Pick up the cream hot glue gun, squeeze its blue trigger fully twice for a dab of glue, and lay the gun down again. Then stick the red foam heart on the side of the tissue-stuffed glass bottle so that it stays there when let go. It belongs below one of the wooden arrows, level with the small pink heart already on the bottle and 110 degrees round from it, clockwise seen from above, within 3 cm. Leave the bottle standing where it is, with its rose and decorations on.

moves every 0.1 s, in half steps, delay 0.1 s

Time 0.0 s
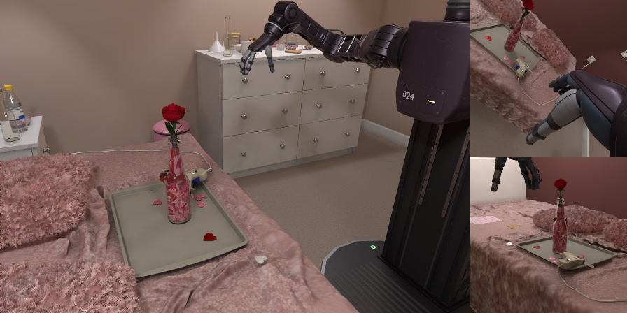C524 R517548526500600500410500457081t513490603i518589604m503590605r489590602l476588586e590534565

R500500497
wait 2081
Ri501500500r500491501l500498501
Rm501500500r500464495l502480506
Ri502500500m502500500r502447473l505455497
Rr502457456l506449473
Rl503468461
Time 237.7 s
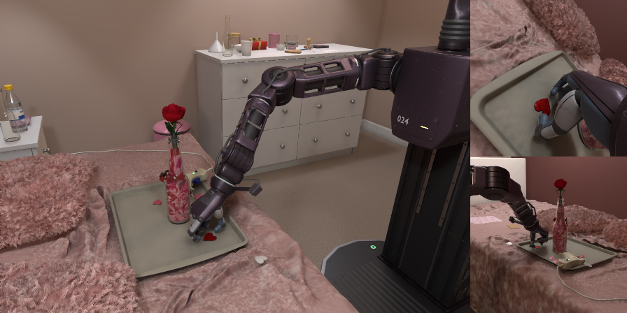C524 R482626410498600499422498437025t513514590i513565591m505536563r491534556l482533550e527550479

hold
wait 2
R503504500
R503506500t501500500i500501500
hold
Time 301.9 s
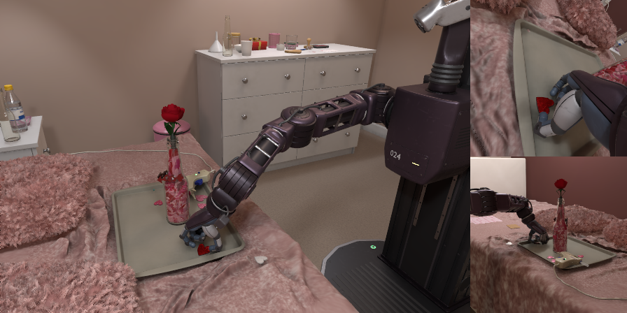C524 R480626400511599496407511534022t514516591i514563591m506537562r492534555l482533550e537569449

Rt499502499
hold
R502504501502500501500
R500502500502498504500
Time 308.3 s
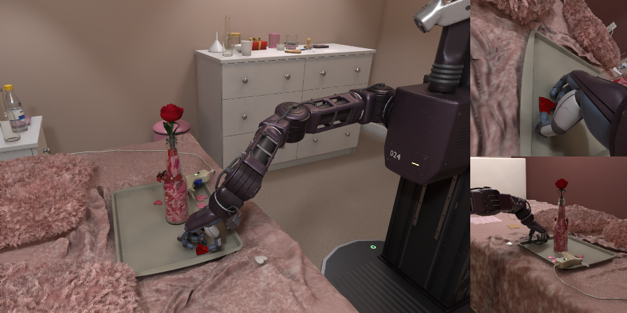C524 R480626399503600500401503515021t513516591i514562591m506537563r491537595l482533550e534568455

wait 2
R500498500497494500500
R498498499496488499500
R500498497494484501500
R503498497494484501500
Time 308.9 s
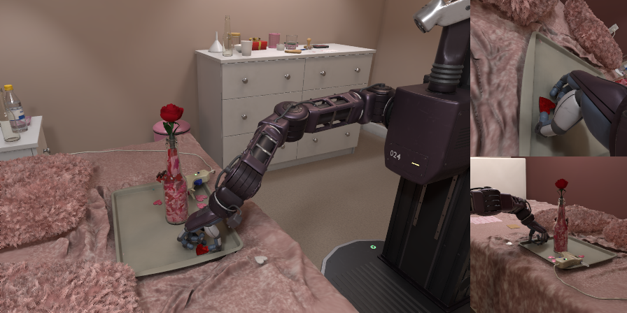C524 R479626399504600498401504510021t514516591i514562591m506537563r491537595l482533550e533567457

R501496498
R501496498497496500500
R501498498
hold
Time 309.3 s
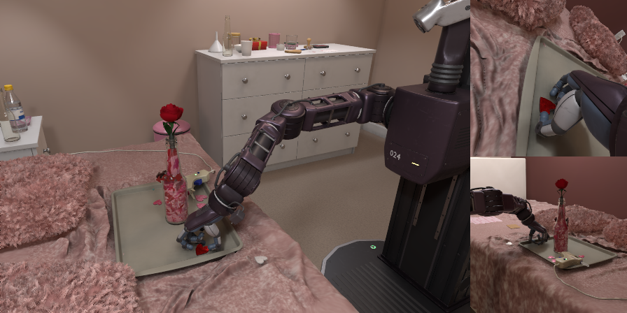C524 R479625398503600496400504504020t513517590i514562591m506537563r491537595l482533550e532567460

hold
R500500500494496501500e496494512
R500500500490492500500
R500500500492492501500
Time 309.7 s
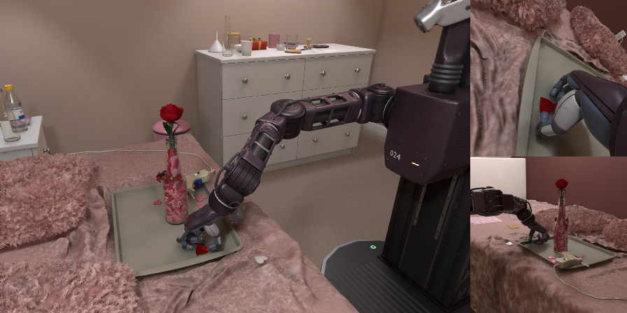C524 R479625398503600493400503502020t513517590i514562591m506537563r491537595l482533550e531566462

hold
Rr499500500
hold
hold
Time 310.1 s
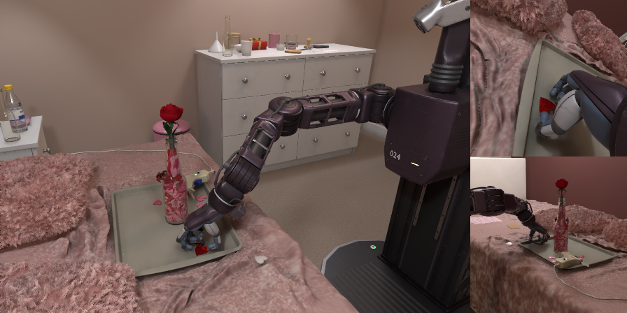C524 R479625398503599491400503499020t513517590i514562591m506537563r491536595l482533550e531566463

hold
R503498497r501500500
hold
hold
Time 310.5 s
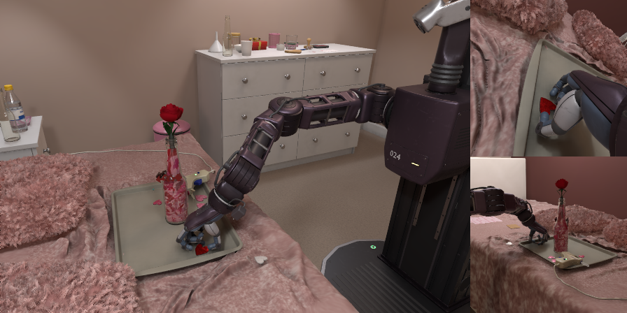C524 R479625398503600491400503499020t513517590i514562591m506537563r491536595l482533550e531566463

Rr500501500
hold
hold
hold
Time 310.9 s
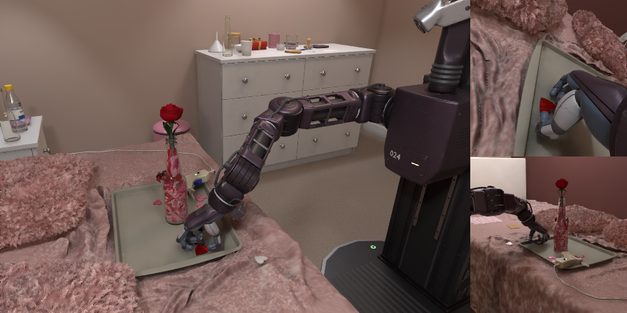C524 R479625398503599491400503499020t513517590i514562591m506537563r491537594l482533550e531566463

R503498497r499500501
Rr499500502
hold
Rr501500499
